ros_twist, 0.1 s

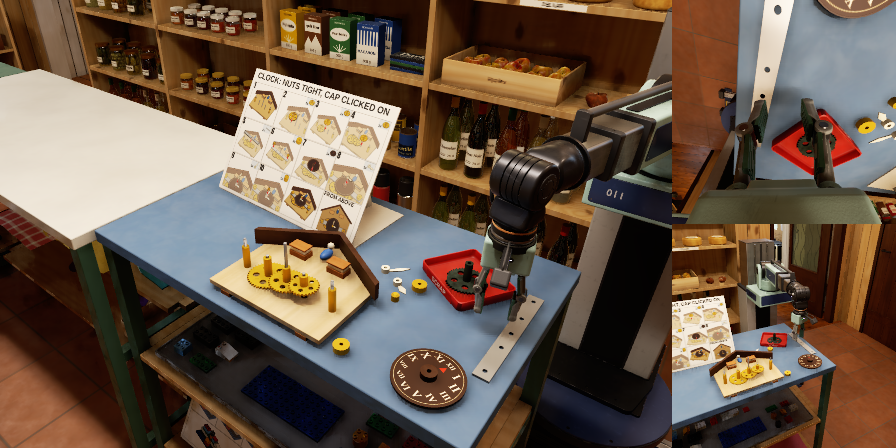R 623 -129 58, 0 -1 -100, 29 -96 1, 40. Base. Camera 1303 66 621, -67 -52 -53, -61 79 0

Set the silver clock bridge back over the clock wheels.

twist: {linear: {x: -0.016, y: 0.037, z: -0.062}, angular: {x: 0.00, y: 0.03, z: -0.64}}
gripper: {position: 0.040}
cmd_vel: {linear: {x: 0.000, y: 0.000}, angular: {z: 0.00}}
